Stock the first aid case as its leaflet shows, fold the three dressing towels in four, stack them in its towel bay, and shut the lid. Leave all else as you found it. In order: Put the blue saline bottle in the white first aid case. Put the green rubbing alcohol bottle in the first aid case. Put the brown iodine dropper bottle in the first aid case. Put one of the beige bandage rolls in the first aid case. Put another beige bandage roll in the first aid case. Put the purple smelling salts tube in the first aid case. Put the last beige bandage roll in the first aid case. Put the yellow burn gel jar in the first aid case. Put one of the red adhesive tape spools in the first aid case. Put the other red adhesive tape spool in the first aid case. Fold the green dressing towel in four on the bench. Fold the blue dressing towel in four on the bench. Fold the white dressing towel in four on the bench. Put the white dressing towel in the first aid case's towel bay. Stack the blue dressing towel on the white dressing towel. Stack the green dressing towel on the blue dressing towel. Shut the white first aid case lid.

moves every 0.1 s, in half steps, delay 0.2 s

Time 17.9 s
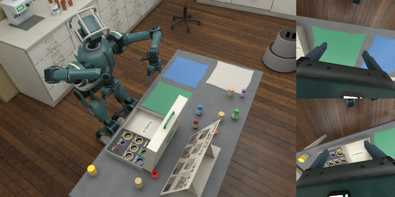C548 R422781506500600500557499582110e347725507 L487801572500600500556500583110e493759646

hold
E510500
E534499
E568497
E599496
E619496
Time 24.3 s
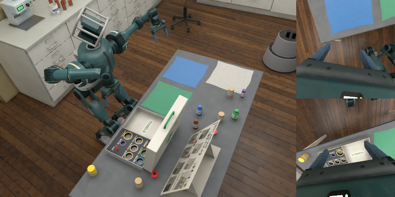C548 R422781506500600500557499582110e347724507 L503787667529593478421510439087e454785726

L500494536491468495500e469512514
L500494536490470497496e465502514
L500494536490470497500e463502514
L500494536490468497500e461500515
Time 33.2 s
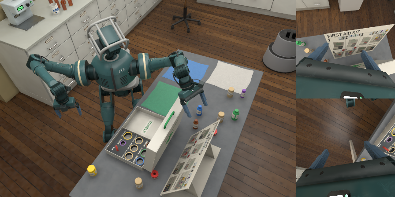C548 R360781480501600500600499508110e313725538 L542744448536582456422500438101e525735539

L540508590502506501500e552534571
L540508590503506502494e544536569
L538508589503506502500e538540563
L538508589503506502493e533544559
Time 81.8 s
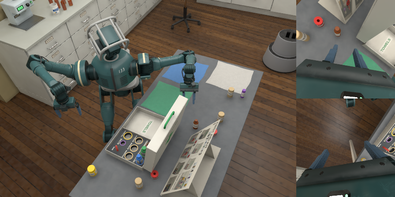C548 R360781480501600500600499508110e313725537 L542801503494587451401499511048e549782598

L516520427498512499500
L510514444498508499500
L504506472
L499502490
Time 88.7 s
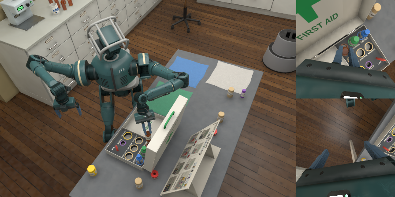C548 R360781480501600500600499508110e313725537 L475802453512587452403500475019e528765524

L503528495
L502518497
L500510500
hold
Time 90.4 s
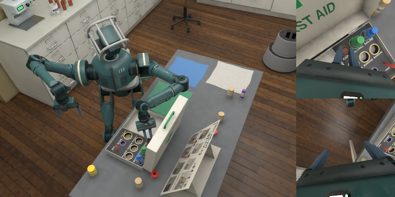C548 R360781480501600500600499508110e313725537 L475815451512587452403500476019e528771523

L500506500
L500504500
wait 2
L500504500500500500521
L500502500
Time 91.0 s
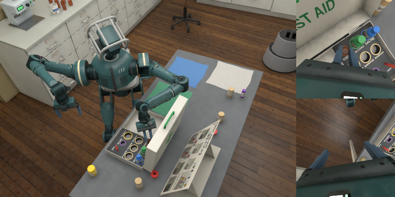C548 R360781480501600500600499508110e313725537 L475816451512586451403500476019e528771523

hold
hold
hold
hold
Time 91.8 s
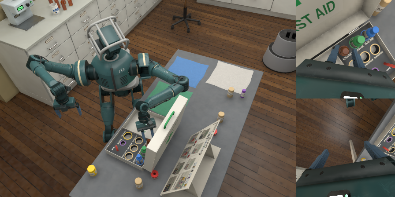C548 R360781480501600500600499508110e313725537 L475813451512586451403500476040e528770524

L496440543501504498500
L496450566501510498515e522476528
L500462581500512500500e532480542
L509472589500510500504
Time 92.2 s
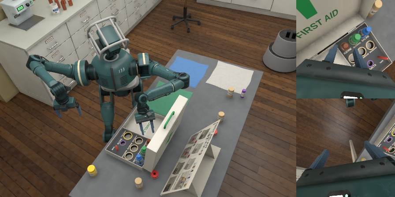C548 R360781480501600500600499508110e313725537 L474802458511586451402500478053e529766525

L527482591
L542488586
L554494582502498501500
L562498578503494499500
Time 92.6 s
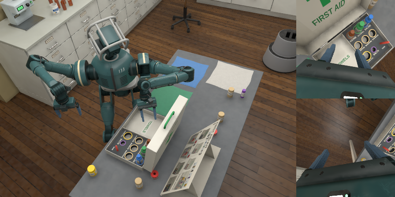C548 R360781480501600500600499508110e313725537 L478796477508586450401500484061e538764537

L568500575503492499500
L572502570502492501500
L579502562500492500500
L584500554501492498500
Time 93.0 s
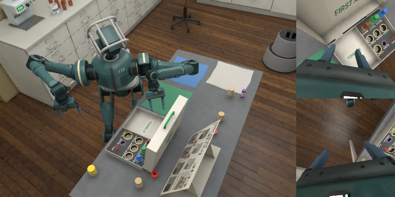C548 R360781480501600500600499508110e313725537 L494795496510587451402500479061e549769562

L588502545503490499500
L592502538500484500500
L596500528500482500500
L598500518501482498500e488526559
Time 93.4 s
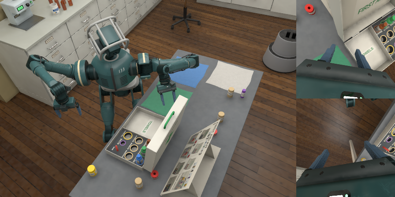C548 R360781480501600500600499508110e313725537 L514795507514586452404499471061e551777585

L601500510501480498500
L601500505500480500500
L600500503500482500500
L600502503500482500500
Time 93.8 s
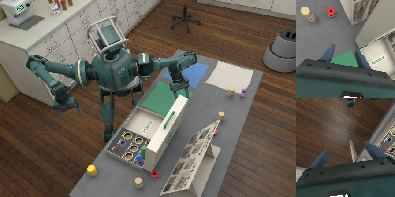C548 R360781480501600500600499508110e313725537 L535795509521587454409500458061e549781597

L599506497500480500500e497508505
L598510492501480498500
L596516483501482498500
L592522478500484500500
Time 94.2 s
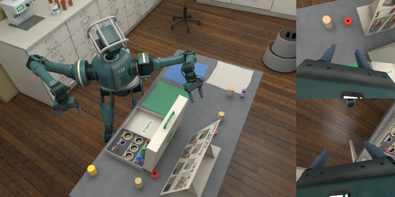C548 R360781480501600500600499508110e313725537 L558797509527587459416500445061e549782599

L588530471498486499500
L581536462498488499500
L576540456498488499500
L570538457499488497500
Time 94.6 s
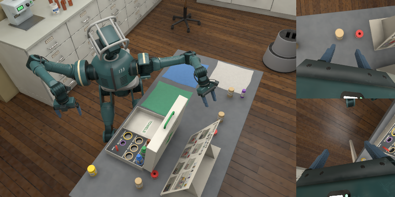C548 R360781480501600500600499508110e313725537 L575802505531587461422500437061e550781596

L555532466499490497500
L538522474498492499500
L520512484
L504504493500500500500
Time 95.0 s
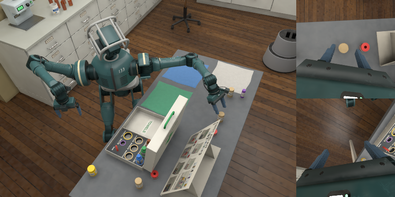C548 R360781480501600500600499508110e313725537 L590810497535587464428500431061e551778588

hold
hold
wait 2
L500508500
L500516500
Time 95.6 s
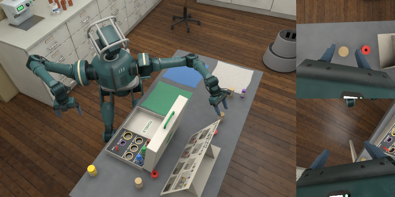C548 R360781480501600500600499508110e313725537 L591811496535587464428500430061e551778586

L502528501
L501536503
L501536503
L499534502
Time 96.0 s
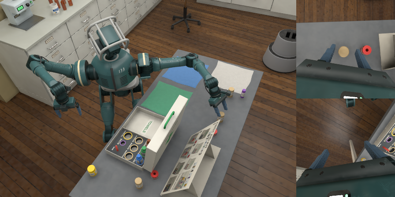C548 R360781480501600500600499508110e313725537 L591816496535587464428500430061e551778587

L499530502
L500522500
L500510500
hold
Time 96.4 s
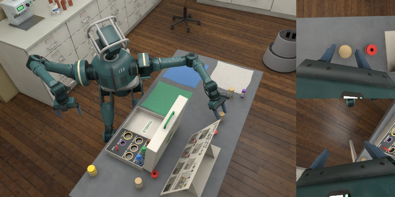C548 R360781480501600500600499508110e313725537 L591823496535587464428500430061e551779588

hold
L500500500500500500495
hold
hold
L500500500500500500495
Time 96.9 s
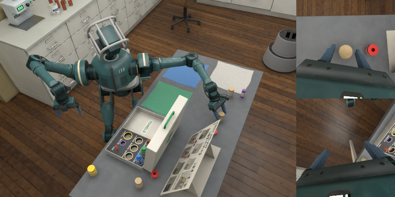C548 R360781480501600500600499508110e313725537 L591823496535587464428500430057e551779588

hold
L500500500500500500495
hold
L500500500500500500495
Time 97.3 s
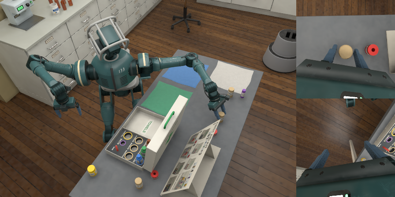C548 R360781480501600500600499508110e313725537 L591823496535587464428500430051e551779588

hold
L500500500500500500495
hold
L500500500500500500495
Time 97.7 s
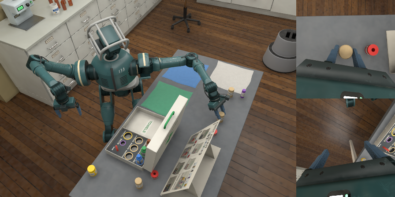C548 R360781480501600500600499508110e313725537 L591823496535587464428500430038e551779588

hold
L500500500500500500495
hold
L500500500500500500505
hold
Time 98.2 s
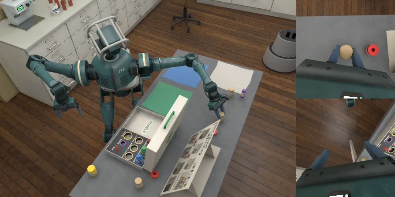C548 R360781480501600500600499508110e313725537 L591823496535587464428500430035e551779588

hold
L500484500
L497466501
L496448502
L492436505
L477432514500504500500
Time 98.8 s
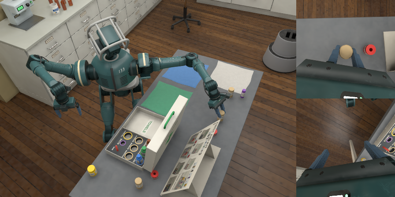C548 R360781480501600500600499508110e313725537 L591816497535587464428500430035e551778588

L456436524500508500500
Re501500498 L436448537500510500500e496514533
L421464542500512500500
L412474541500514500500
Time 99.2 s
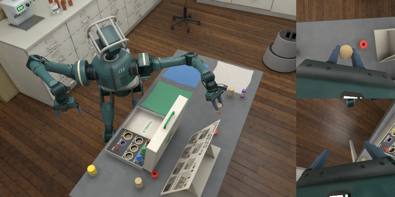C548 R360781480501600500600499508110e313725537 L581803502533586462425500434035e550779592

L406480535502516501500
L402486523502516501500
L398490515502518501500
L396494510502520501500e499506497
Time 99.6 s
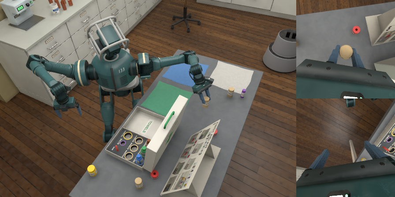C548 R360781480501600500600499508110e313725537 L564798508530586459419500442035e549781599

L395498504501520503500e503504492
L395500497501520503500e506496480
L394502494502520501500e508490469
L396502492500520500500e509486460
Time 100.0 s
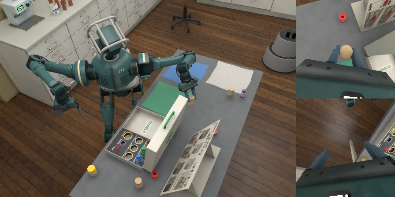C548 R360781480501600500600499508110e313725537 L541796510523586455411500454035e549782599

L395502490500520500500
L398502482501520503500
L400502474501520503500
L404500464500516500500
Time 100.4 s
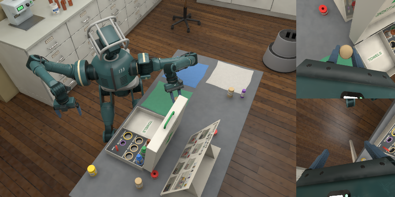C548 R360781480501600500600499508110e313725537 L515797507516587452405501470035e551778587

L408500455500510500500
L414500445499508502500e483464389
L421500438499508502500e474466396
L427500432499508502500e465472399
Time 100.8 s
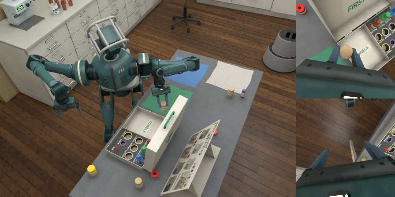C548 R360781480500600500600500508110e313725537 L495797497511587451402500479035e550770563

L428504427500508500500e458476402
L430506424500508500500
L432508425499506502500
L433512426
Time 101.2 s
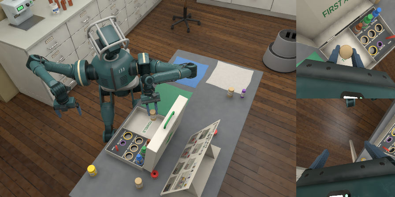C548 R360781480500600500600500508110e313725537 L479798481508587451401501485035e540764541

L436514426
L437518421
L438522422
L440526423e433500445
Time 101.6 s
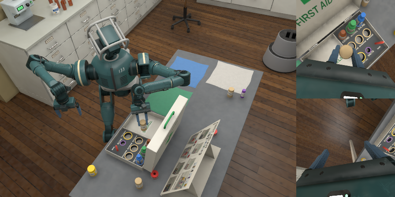C548 R360781480500600500600500508110e313725537 L464801465507587451401500485035e527764524

L445528427
L464528446
L482530469
L495532482
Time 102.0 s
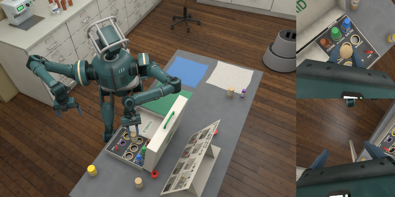C548 R360781480501600500600499508110e313725537 L452807450508587451401500486035e514765513

L499532490
L502528494
L502520497
hold
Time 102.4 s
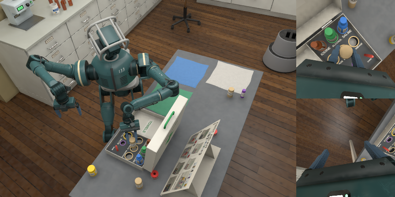C548 R360781480501600500600499508110e313725537 L451814447507587451401500486035e513768512

L500504500
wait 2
L501502498
L501504498
L500508500
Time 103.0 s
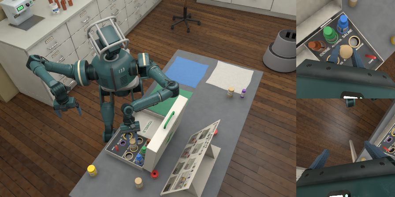C548 R360781480501600500600499508110e313725537 L452816447507587450401500486035e513769512

L500512500
L500514500
L500514500
L500514500
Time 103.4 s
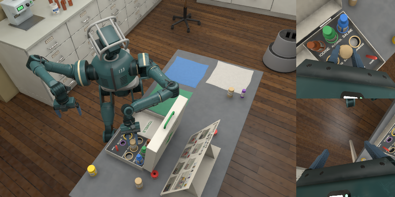C548 R360781480501600500600499508110e313725537 L452818447507587450401500486035e513771512

L500514500
L500512500
L500512500
L500510500
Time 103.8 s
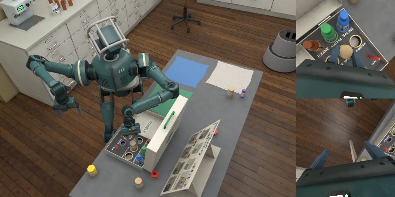C548 R360781480501600500600499508110e313725537 L452821447507587451401500486035e513772512

L500506500
L500504500
hold
hold
